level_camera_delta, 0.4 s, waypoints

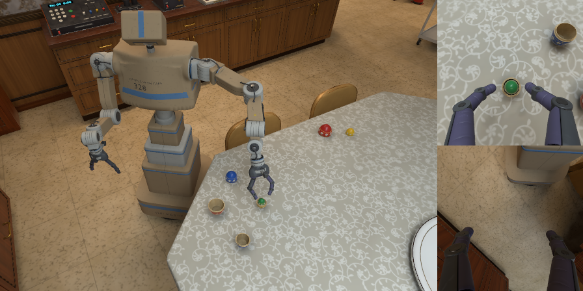R -608 1195 996, 0 100 0, 99 0 -16, 126, tips 0 -74 146, 0 74 147. L 185 1110 777, 17 87 -47, -94 0 -34, 51, tips 0 35 146, 0 -33 147. Base. Camera 1191, -1 71 70, 100 1 0

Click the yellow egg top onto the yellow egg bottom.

R500500500500500500500i500500500 L523456537500471500506t500502500i500497500
